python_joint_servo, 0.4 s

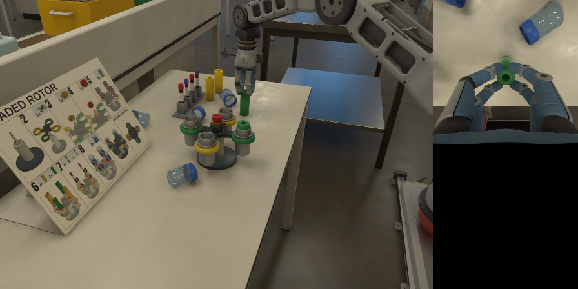R joints 39 59 53 0 69 51, 871 -473 96, 0 0 -100, 0 -100 0, 9, tips 19 -12 146, 18 12 146, -18 15 146, -18 -13 146. Torso joints 385. Base. Camera 598 687 601, 26 -81 -52, -95 -31 0
arm.servo_j([0.685, 1.030, 0.918, 0.000, 1.196, 0.887])
arm.gripper.move(0.009)
arm.move_thumb(0.019, -0.012, 0.146)
arm.move_index(0.018, 0.012, 0.146)
arm.move_middle(-0.018, 0.015, 0.146)
arm.move_ring(-0.018, -0.013, 0.146)
torso.move(0.385)
base.move(0.000, 0.000, 0.000)

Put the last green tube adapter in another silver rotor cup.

arm.servo_j([0.684, 1.018, 0.918, 0.001, 1.208, 0.888])
arm.gripper.move(0.000)
arm.move_thumb(0.019, 0.000, 0.141)
arm.move_index(0.018, -0.006, 0.137)
arm.move_middle(-0.018, -0.006, 0.137)
arm.move_ring(-0.018, 0.006, 0.137)
